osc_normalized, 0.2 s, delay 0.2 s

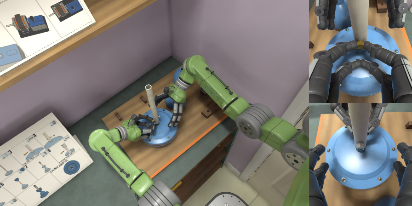R 559 -37 971, 3 73 -68, 100 -4 0, 122, tips 18 -68 147, 18 70 147, -18 70 147, -18 -70 147. L 563 34 959, 0 -83 -56, -100 4 -6, 6, tips 18 10 146, 18 -12 146, -18 -4 145, -18 5 144. Base. Camera 130 231 1786, 50 -28 -82, -63 -77 -12

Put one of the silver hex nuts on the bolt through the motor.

[0.000, 0.000, 0.000, 0.000, 0.000, 0.000, -0.49, 0.000, 0.019, -0.001, 0.000, -0.048, 0.000, 0.000, -0.050, 0.000, 0.000, 0.050, 0.000, 0.000, 0.000, 0.000, 0.000, 0.000, 0.000, 1.00, 0.000, 0.000, 0.000, 0.000, 0.000, 0.000, 0.000, 0.006, 0.005, 0.000, -0.007, 0.004, 0.000, 0.000, 0.000]
